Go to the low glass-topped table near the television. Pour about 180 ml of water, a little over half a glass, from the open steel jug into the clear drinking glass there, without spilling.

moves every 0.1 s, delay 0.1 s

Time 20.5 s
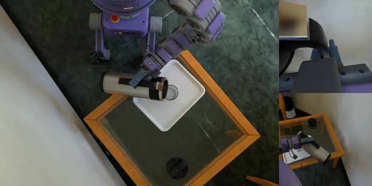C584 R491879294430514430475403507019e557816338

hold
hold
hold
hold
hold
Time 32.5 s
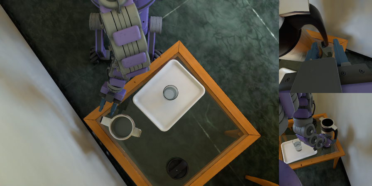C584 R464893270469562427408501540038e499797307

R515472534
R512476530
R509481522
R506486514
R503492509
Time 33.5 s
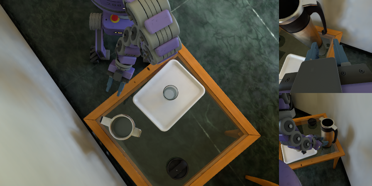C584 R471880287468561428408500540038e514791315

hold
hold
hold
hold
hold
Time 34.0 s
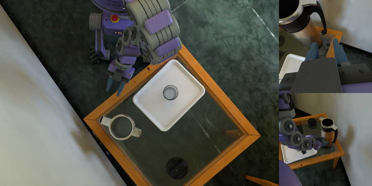C584 R471880287469561428408500540038e514791315

hold
hold
hold
hold
hold
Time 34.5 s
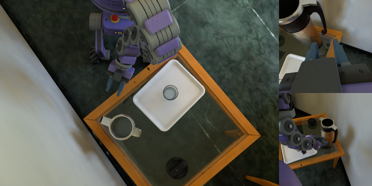C584 R471880287469561428408500540038e514791315

hold
hold
hold
hold
hold
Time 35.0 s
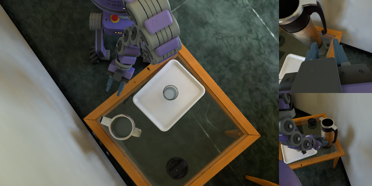C584 R471880287469561428408500540038e514791315

done
